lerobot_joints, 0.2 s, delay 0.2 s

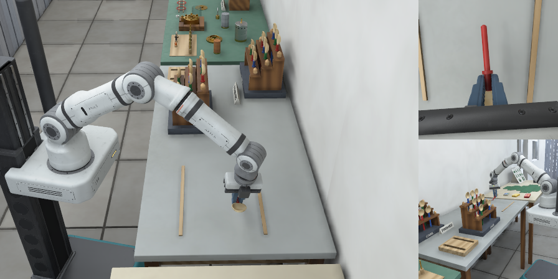R joints 10 50 73 9 69 58, 674 -74 926, -17 17 -97, 94 32 -11, 11. Torso joints 517. Base. Camera 811 -1126 1969, -17 78 -60, 98 21 0
{"j1.pos": 9.8, "j2.pos": 50.3, "j3.pos": 72.9, "j4.pos": 8.7, "j5.pos": 68.8, "j6.pos": 58.1, "grip.pos": 10, "t1.pos": 517.3, "forward.pos": 0.0, "left.pos": 0.0, "turn_left.pos": 0.0}

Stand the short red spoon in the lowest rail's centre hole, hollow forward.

{"j1.pos": -1.6, "j2.pos": 39.6, "j3.pos": 85.6, "j4.pos": -5.3, "j5.pos": 67.2, "j6.pos": 67.3, "grip.pos": 0, "t1.pos": 517.3, "forward.pos": 0.0, "left.pos": 0.0, "turn_left.pos": 0.0}
